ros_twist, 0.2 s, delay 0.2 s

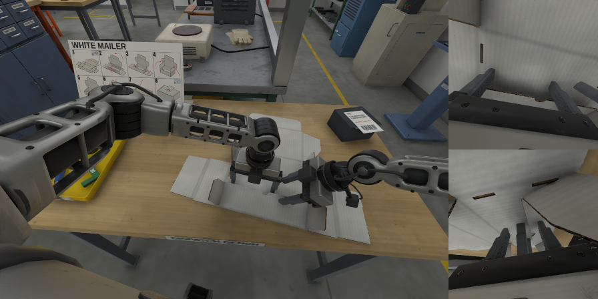R 407 -75 838, 4 58 -81, -100 0 -5, 57. L 416 15 815, 1 0 -100, 0 -100 0, 109. Base. Head 16 49. Camera 112 21 1304, 64 18 -75, 27 -96 0

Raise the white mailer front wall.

right_twist: {linear: {x: 0.029, y: -0.057, z: 0.152}, angular: {x: -0.10, y: -0.08, z: 0.40}}
right_gripper: {position: 0.054}
left_twist: {linear: {x: 0.000, y: 0.000, z: 0.000}, angular: {x: 0.00, y: 0.00, z: 0.00}}
left_gripper: {position: 0.110}
cmd_vel: {linear: {x: 0.000, y: 0.000}, angular: {z: 0.00}}
head: {pan: 0.00, tilt: 0.00}
